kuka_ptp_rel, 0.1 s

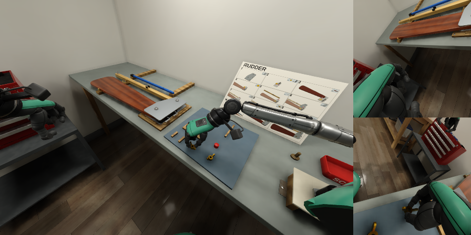R joints 65 74 -66 119 102 -56 -40, 416 -183 38, 1 2 -100, 25 97 2, 3, tips 15 35 124, 17 61 126, 7 44 68, -10 40 60, -21 40 54. L joints 94 74 -77 120 67 -72 48, 506 266 151, 0 -1 -100, -100 1 0, 28, tips 16 -17 107, 16 -76 108, 6 -43 74, -10 -40 66, -22 -39 60. Torso joints 239. Base. Head -15 33. Camera 143 -24 441, 74 -22 -64, -26 -96 3

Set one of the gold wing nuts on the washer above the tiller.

R: PTP_REL {A1 1.07, A2 0.15, A3 1.06, A4 0.02, A5 0.90, A6 -1.52, A7 0.73}
R: GRIP(0.0)
R: SET_middle({middle_x 0.0, middle_y 0.0, middle_z -1.4})
R: SET_little({little_x -0.2, little_y 0.6, little_z -1.1})
L: GRIP(27.9)
